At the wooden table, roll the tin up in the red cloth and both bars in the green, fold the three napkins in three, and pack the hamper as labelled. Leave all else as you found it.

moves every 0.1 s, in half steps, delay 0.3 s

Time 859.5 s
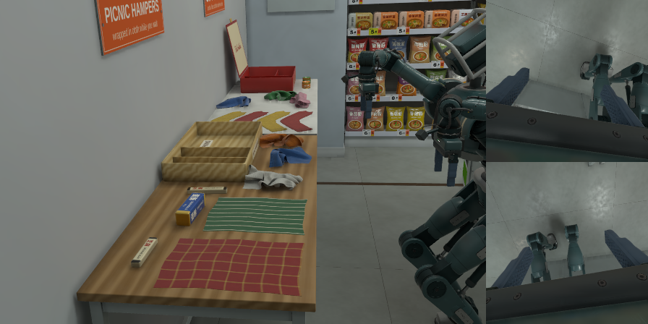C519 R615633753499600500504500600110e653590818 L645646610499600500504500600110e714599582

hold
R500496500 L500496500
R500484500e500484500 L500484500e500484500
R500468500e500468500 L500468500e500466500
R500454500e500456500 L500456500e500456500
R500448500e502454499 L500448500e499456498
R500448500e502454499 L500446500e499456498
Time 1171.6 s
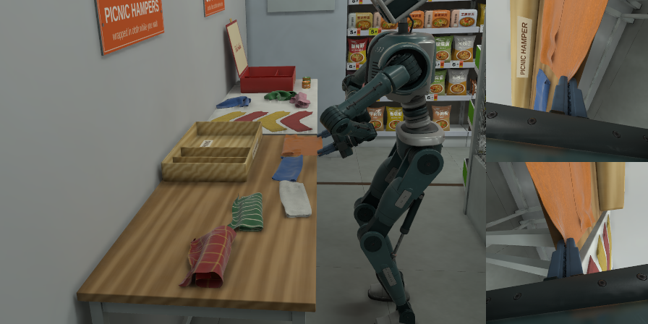C519 R576675816410543511458410505001e627629883 L569675758410542511542591495002e577623696

hold
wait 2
R497492500499500493500 L496492501499500493500e500496487
R496484501499500486500 L493484501499500486500e501490476
R491474502497500480500 L490476500497500480500e500482467
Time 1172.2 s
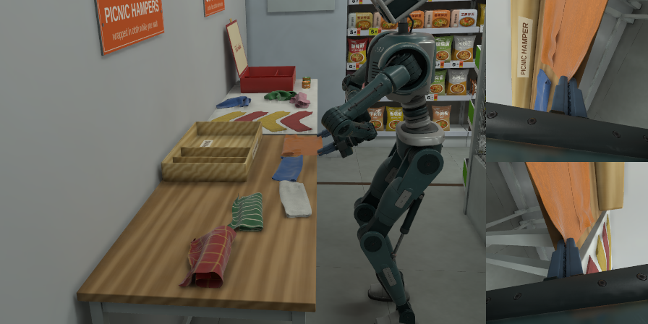C519 R576674816410543511458410505001e627629883 L569674758410542511542591495002e578623695

R490472500497500474500 L490470500497500474500e497474467
R488472501498500471500 L488472501496502470500
R488476501496500470500 L487476503496502470500
R488480501495500471500 L484478502495500471500
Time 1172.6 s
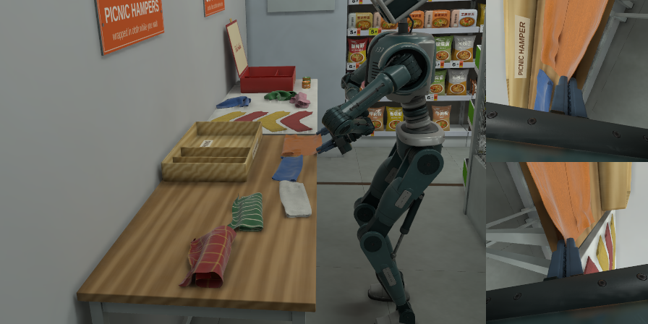C519 R575671816416553510448415507001e625625885 L567671758415552510552585494002e578620689

R487482500496500470500 L486480501495500471500
R486484501496500470500 L486484501496500470500
R484486502496500470500e474466503 L483486501496500470500
R484488502496500470500 L481486502496500470500
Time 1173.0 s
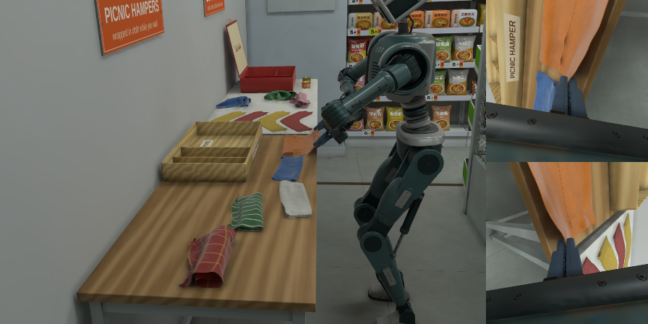C519 R572666817429570508431428509001e621619887 L564665758429570509569572492002e575612685

R483488501496500470500 L481488502496500470500
R483490501496500470500 L480490501495500471500
R481492502496500470500 L478492502495500471500
R480494503496500470500 L480494503496500470500
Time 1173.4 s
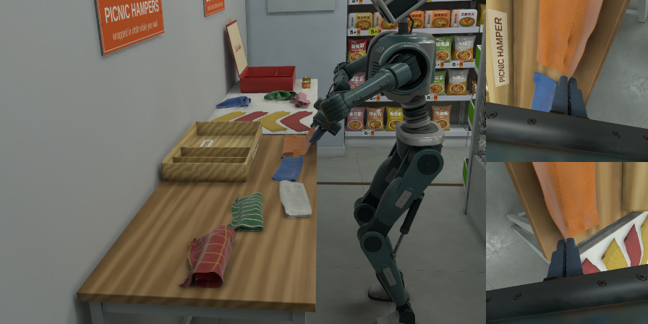C519 R569663817446584507417445510001e616613887 L561662759446584507583555490002e574606682

R481496502496500470500 L480494503496500470500
R481496502496500470500 L478496502496500470500
R480496503495500471500 L478498502496500470500
R477498503495500471500 L478500502496500470500
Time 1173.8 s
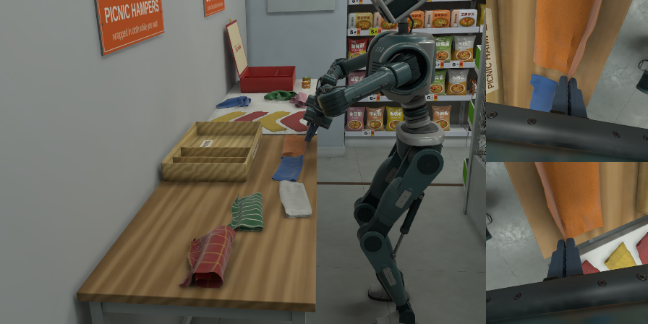C519 R564661817465594504407465511001e611609885 L556660759465594505593535489002e573602682

R478502502498500471500 L477502503495500471500
R478504502498500471500 L475502504495500471500
R477504503498500471500 L474504503495500471500e488494527
R475508504495500471500 L474508503496500470500e488496533
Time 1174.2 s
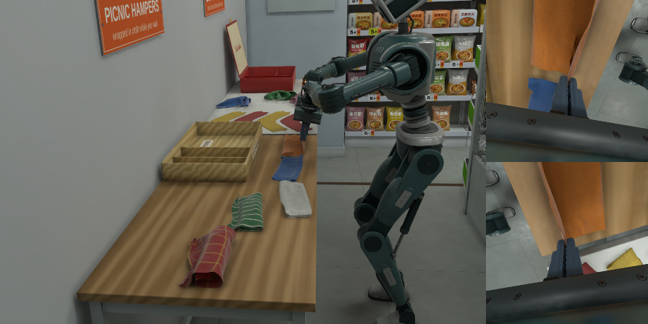C519 R560661818486599501402486512001e606607882 L552660760486599502598514488002e571600686

R472510504495500471500 L474514503496500470500
R472516504498500471500 L471518502498500471500
R471520502498500471500 L470522504496500472500
R472526504497500474500 L472528504495500474500e489506557
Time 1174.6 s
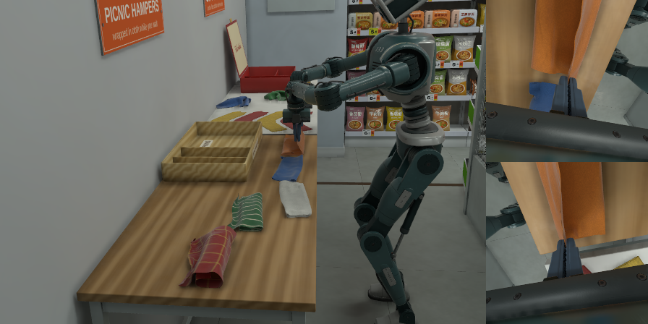C519 R555662819508600499401508512001e600607876 L546661761508600499599492488002e568600692

R474530505496500475500 L475532504497500477500e491506556
R480532503498500481500 L478532502496500482500
R487530500499500486500 L486530501499500488500
R493526501501500492500 L493524501499500493500
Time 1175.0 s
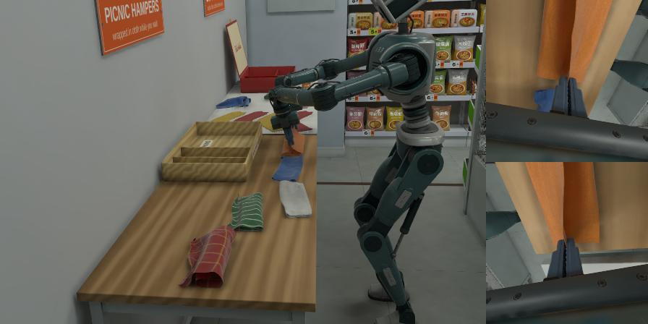C519 R550666819528596496405528512001e593609866 L541666761529596497595471488002e567602703

R497518502499500496500 L496518498499500496500
R498510501 L497510500
hold
hold
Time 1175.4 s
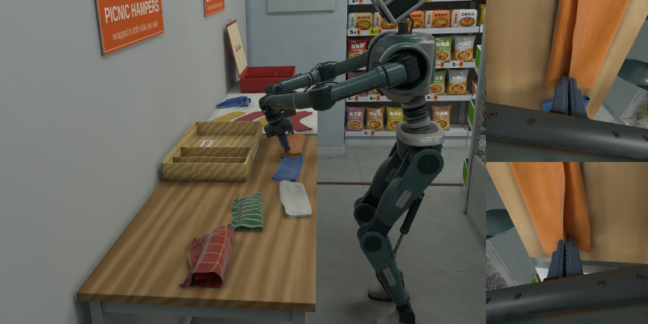C519 R547672819537593495408537511001e591611861 L538672762536593496592463488002e567604709

R500498500502500499500
hold
hold
R498498501500500503520 L500496500500500500520
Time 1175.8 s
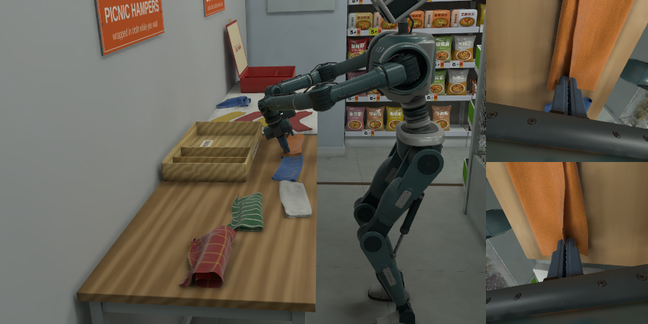C519 R547673820537593495408537511001e591611861 L538673762537593496592463489002e567605710

R497496500 L497494500500500503500
R497492500501500504500 L497494500501500504500
R497492500501500504500 L497494500501500504500
hold
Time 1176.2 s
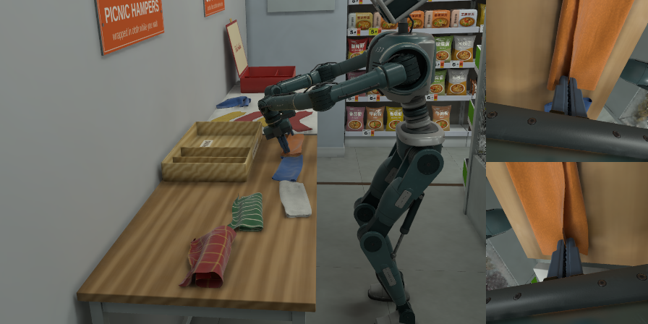C519 R547672820536593495408537511008e591611861 L538672762536593496592463489010e567604710

hold
hold
R488500501501500507500 L490500503502500509500
R476498501501500517500 L478500505502500516500
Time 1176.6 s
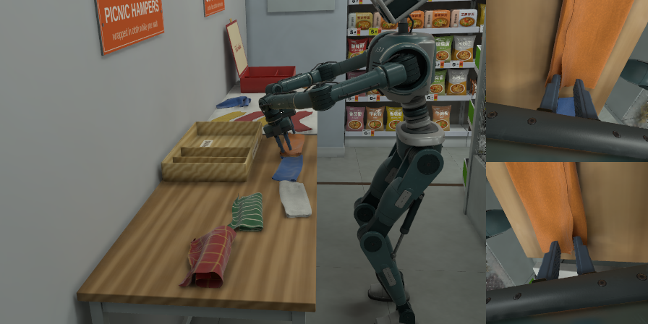C519 R546671820534594496407535511021e591610862 L537671762534594496593466489022e567604708

R462496504503500526500 L465496504504500525500
R457492506504500530500e502484516 L460492504504500530500
R465478504504500528500 L468478502504500528500
R478464502503500520500 L482464504503500520500
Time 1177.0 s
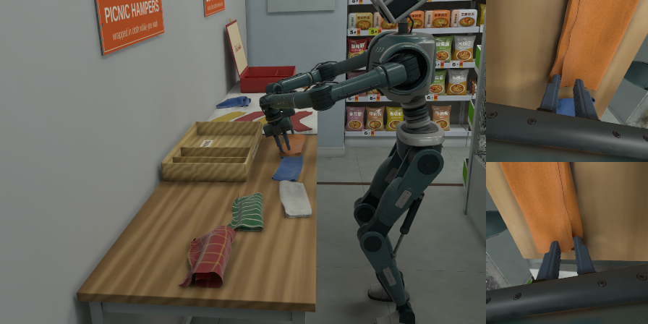C519 R543671820527596496404527511021e592610863 L534671762527596497596473488022e566603707

R490456500502500516500 L491456502502500516500
R494456502500500513500 L496456501501500514500
R496460501500500510500 L497458500501500512500
R497466500502500509500 L500466500501500507500
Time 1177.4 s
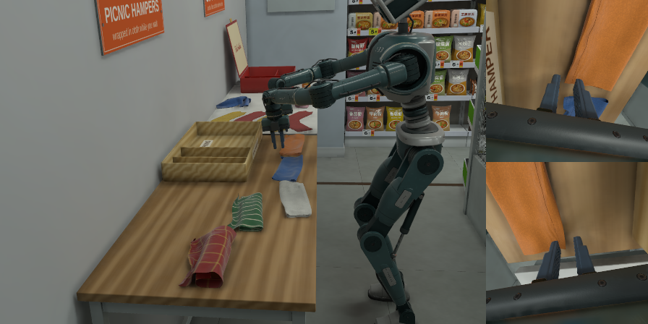C519 R537666821510600499401510512021e592606867 L529666763509600499599491488022e566599702

R497474500501500507500 L497474500499500506500
R498482501501500504500 L497482500501500504500
R498490501 L500490500
R500496500
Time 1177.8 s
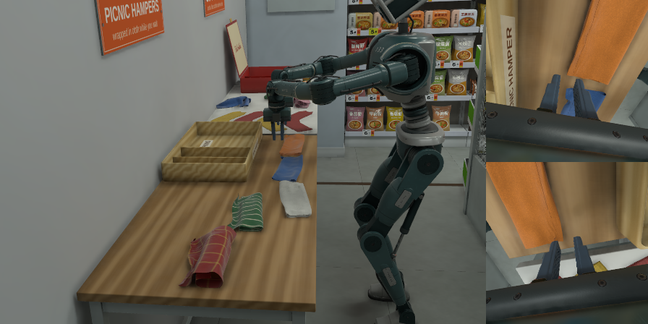C519 R536658821502600500401502512021e593603870 L528658763502600500599498488022e566595699

hold
hold
hold
R502502499500508500516 L503502500500492500516e498494501
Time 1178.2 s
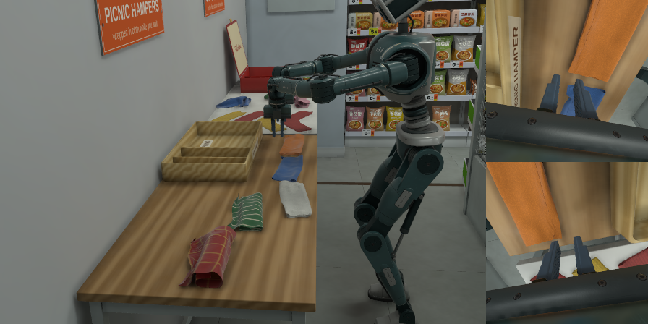C519 R536656821500600500401501512021e593602870 L528656763500600501599500488022e566595698

R506504498500516500500 L506504501500484500500
R509506498500526500500 L507504502500474500500
R510506497500532500500 L510508503500468500500
R510506497500534500500 L512508503500466500500
R512508496500534500500 L512508503500466500500
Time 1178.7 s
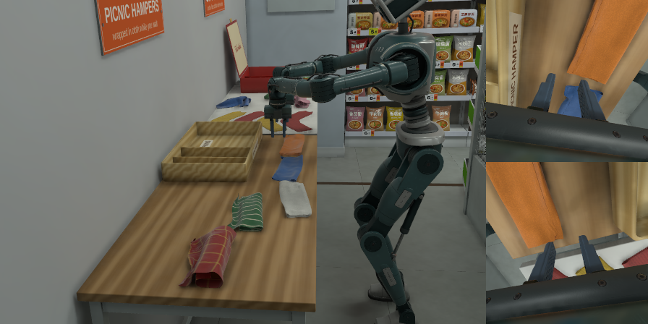C519 R537657821500600500403500525037e594603870 L529657763500600501600500501038e566594698

R512508496500534500500 L512508503500466500500
R512508499500534500500 L512508503500466500500
R512506499500534500500 L511506504500466500500
R512508496499534498500 L510506503500466500500
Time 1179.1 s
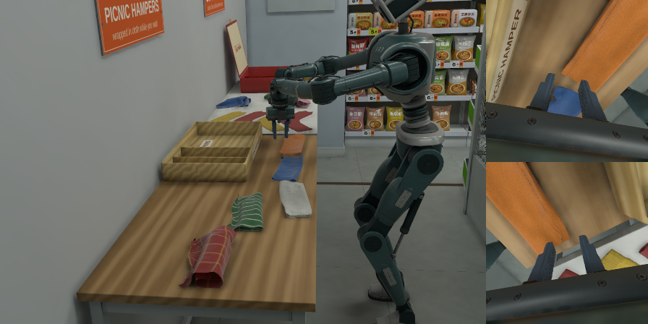C519 R539658820500600500411500546037e595605871 L531658764500600500597500523038e566596698

R512508496499534498500 L512508503500466500500
R510508497500534500500e502502503 L512508503500466500500e500500497
R510508497502534499500 L512508503500466500500
R512508496502534499500 L510506503500466500500
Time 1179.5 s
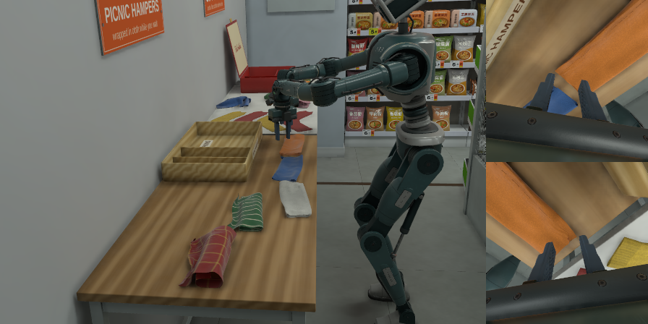C519 R541660819500600499425501566037e596607872 L534660764500600500589500546038e567598697

R512506496500532500500 L511508501502468499500
R510506497500532500500 L512508503500468500500
R512508499499534498500 L512508503500466500500
R512510496499534498500 L511508504500466500500
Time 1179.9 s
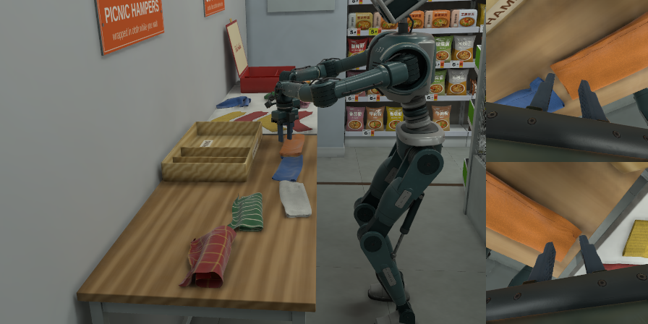C519 R544661818500600500446500584037e597608872 L536662765500600501573500569038e567598697

R512510496500534500500 L511510504500466500500
R512510496500534500500 L511510504500466500500
R512512499500534500500 L512512503500466500500
R512514499500534500500 L512514503502466499500
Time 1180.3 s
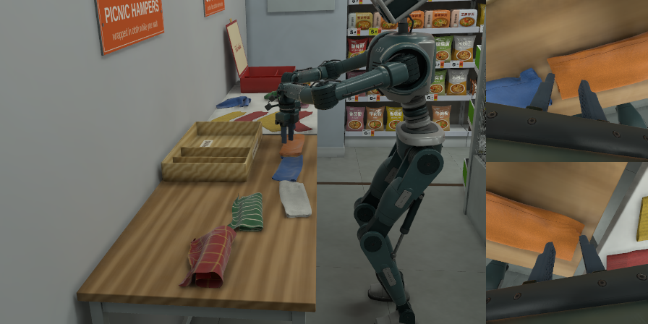C519 R546663818500600500465501594037e599610873 L539663765500600500556500583038e568600697

R512518496500534500500 L512518503502466499500e501508502
R512520496500534500500 L510522503500466500500
R509528495500530500500 L510528503500470500500
R509534495500526500500 L510532503500474500500
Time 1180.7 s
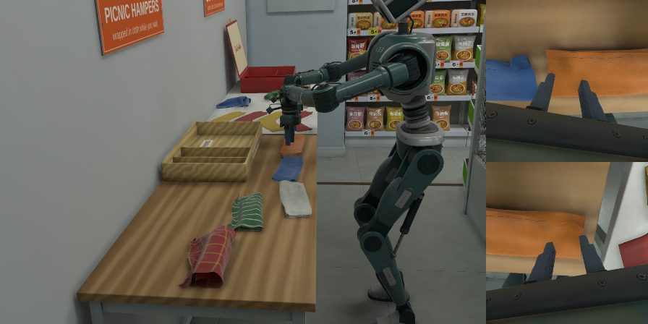C519 R549666817500600500490500599037e600613873 L541666766500600501534499594038e568603696

R506532495500520500500 L507530502500480500500
R506524498500514500500 L504524502500486500500
R502512499 L501514502
hold
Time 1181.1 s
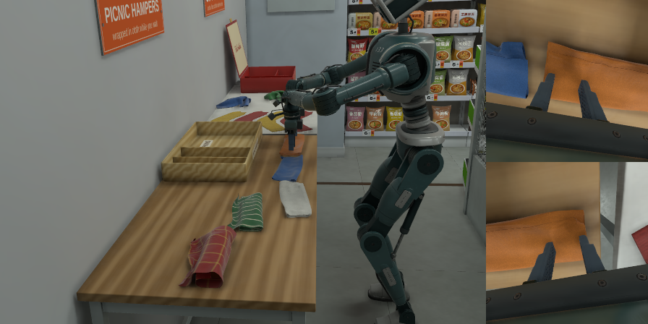C519 R550672816500600500509500600037e602617872 L543672767500600500515500599038e569606697

R500500500 L500500500
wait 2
R500504500 L500502500
R500506500 L500506500
R500508500 L500510500
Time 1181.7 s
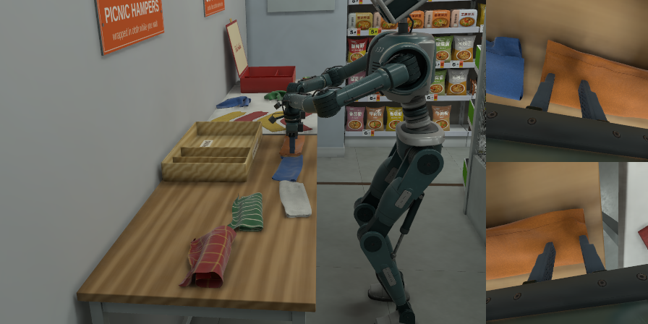C519 R551674816500600500512500599037e602618872 L543674767500600500512500599038e569607697

R500508500 L500508500
R500510500 L500510500
R499512498
R499510496 L501508504
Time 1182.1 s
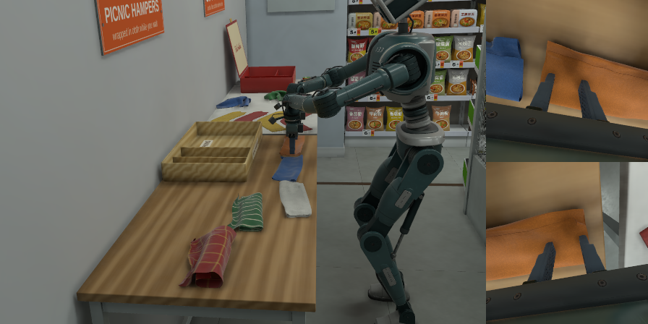C519 R551675816500600500512500599037e603618872 L543675767500600500512500599038e569608698

R498510491499500498500 L502508509
R497508487499500498500 L503508513
R499508486 L503508513
R500508490 L502508509
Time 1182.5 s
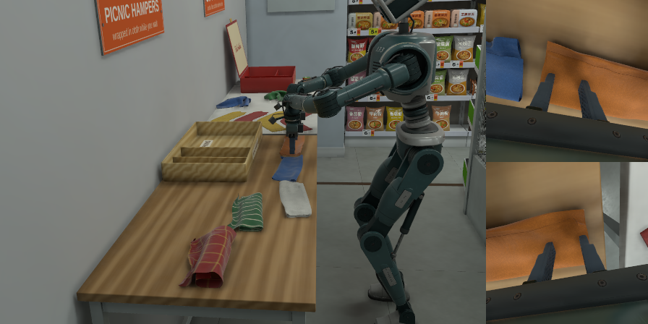C519 R551675816500600500512500599038e602618871 L543675767500600500512500599038e569608699

L501508504
hold
hold
hold
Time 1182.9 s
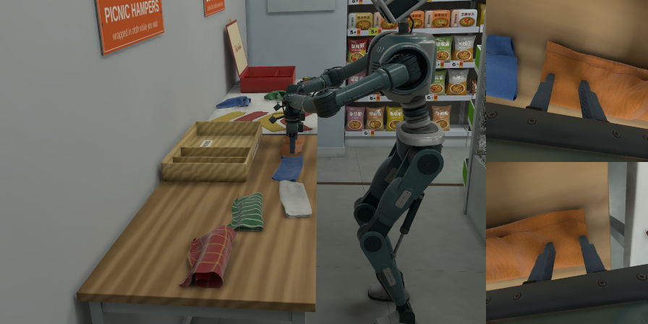C519 R550675814500600501512499599038e601619870 L543675769500600500512500599038e569608700

R500508497497500500490 L501508502502500499490
R502508499499500498490 L501508502502500499490
R502508499499500498490 L501508502502500499490
R500508497499500498490 L501508502502500499490
R500508497497500500490 L501508502502500499490
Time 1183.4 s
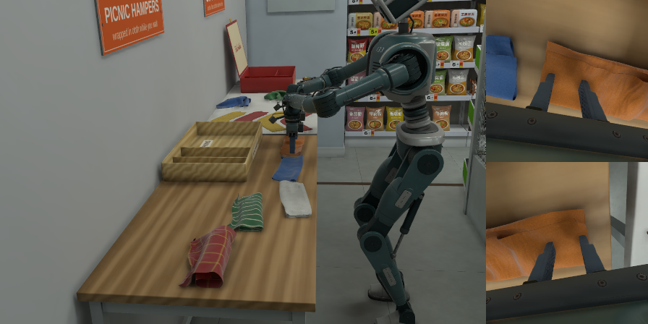C519 R550675814500600500512500599028e601619870 L543675769500600500512500599029e569608700

R500508500497500500490 L501508502500500500490
R500508500500500500491 L501508502500500500491
R502508499500500500495 L501508502502500499495
L500508500502500499495
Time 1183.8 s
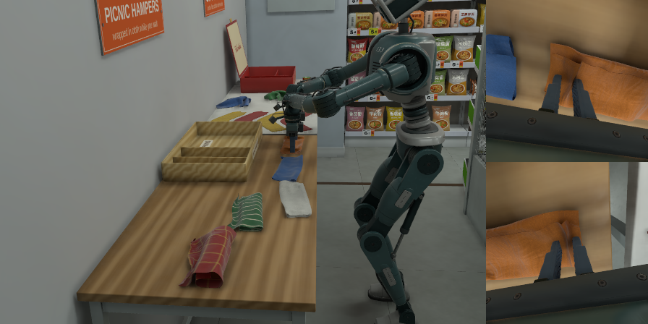C519 R550675814500600500512500599009e601619870 L543675769500600500512500599010e569608700

hold
hold
hold
hold
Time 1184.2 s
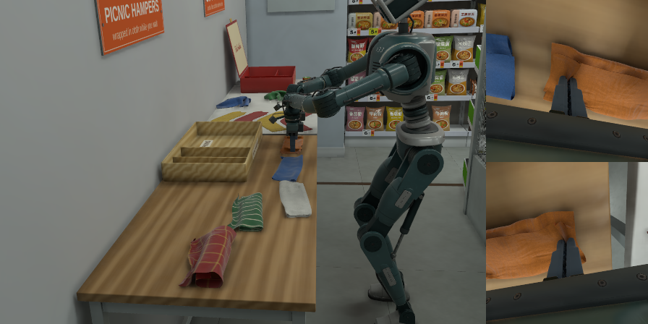C519 R550675814500600500512500599002e601619870 L544675770500600501512499599002e569608700

hold
R500510500 L500510497
hold
R502508499
L499508498
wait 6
R500510500
hold
R500508500
L500510497
hold
hold
L500508497
hold
hold
hold
hold
L499510498
hold
hold
L500508497
R500510500
hold
R502508499
L499510498
hold
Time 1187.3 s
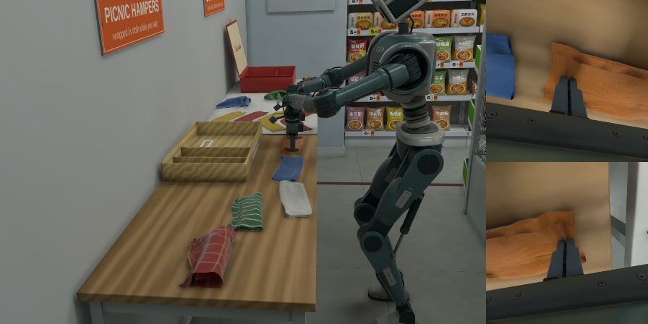C519 R550675814500600500512500599002e601619870 L544675770500600501512500599002e569608700

hold
R500510500 L500508497
hold
hold
R500508500
hold
L499510498
hold
hold
L500508497
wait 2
R500504500 L500504497
R500498500 L500498497
R500490500 L498490497
R500482500 L499482498
